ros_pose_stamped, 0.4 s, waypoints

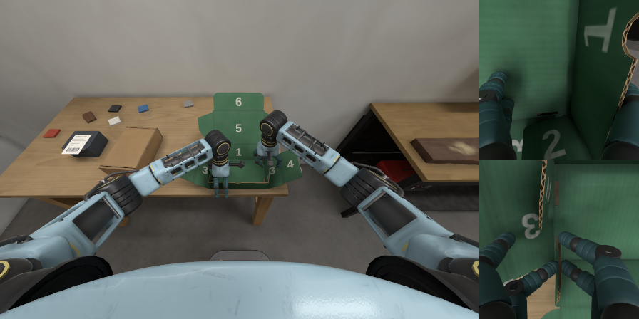R 498 -107 917, 0 0 -100, 0 100 0, 48, tips 18 -57 131, 19 7 130, -19 7 126, -19 -7 126. L 424 71 875, -15 0 -99, -99 0 15, 112, tips 19 66 131, 19 -67 131, -19 -66 131, -19 67 131. Base. Head 0 56. Camera 121 0 1494, 56 0 -83, 0 -100 0
right_pose: {position: {x: 0.4979, y: -0.1073, z: 0.9172}, orientation: {x: 0.002, y: 1.000, z: 0.000, w: 0.002}}
right_gripper: {position: 0.0476}
right_thumb: {thumb_x: 0.0184, thumb_y: -0.0571, thumb_z: 0.1308}
right_index: {index_x: 0.0186, index_y: 0.0067, index_z: 0.1303}
right_middle: {middle_x: -0.0186, middle_y: 0.0070, middle_z: 0.1264}
right_ring: {ring_x: -0.0186, ring_y: -0.0071, ring_z: 0.1262}
left_pose: {position: {x: 0.4237, y: 0.0711, z: 0.8747}, orientation: {x: 0.705, y: -0.705, z: -0.054, w: 0.051}}
left_gripper: {position: 0.1117}
left_thumb: {thumb_x: 0.0188, thumb_y: 0.0658, thumb_z: 0.1310}
left_index: {index_x: 0.0186, index_y: -0.0669, index_z: 0.1310}
left_middle: {middle_x: -0.0186, middle_y: -0.0658, middle_z: 0.1311}
left_ring: {ring_x: -0.0186, ring_y: 0.0667, ring_z: 0.1309}
base: {forward: 0.0000, left: 0.0000, turn_left: 0.000}
head: {pan: -0.001, tilt: 0.978}

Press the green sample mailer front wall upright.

right_pose: {position: {x: 0.4775, y: -0.0956, z: 0.8929}, orientation: {x: 0.001, y: 1.000, z: 0.001, w: -0.001}}
right_thumb: {thumb_x: 0.0184, thumb_y: -0.0572, thumb_z: 0.1308}
right_index: {index_x: 0.0186, index_y: 0.0066, index_z: 0.1296}
right_middle: {middle_x: -0.0186, middle_y: -0.0041, middle_z: 0.1206}
right_ring: {ring_x: -0.0186, ring_y: 0.0042, ring_z: 0.1205}
left_pose: {position: {x: 0.4231, y: 0.0714, z: 0.8687}, orientation: {x: 0.703, y: -0.705, z: -0.065, w: 0.062}}
left_gripper: {position: 0.1016}
left_thumb: {thumb_x: 0.0178, thumb_y: 0.0658, thumb_z: 0.1310}
left_index: {index_x: 0.0186, index_y: -0.0628, index_z: 0.1328}
left_middle: {middle_x: -0.0186, middle_y: -0.0654, middle_z: 0.1314}
left_ring: {ring_x: -0.0186, ring_y: 0.0663, ring_z: 0.1312}
base: {forward: -0.0001, left: 0.0000, turn_left: 0.000}
head: {pan: -0.003, tilt: 0.976}
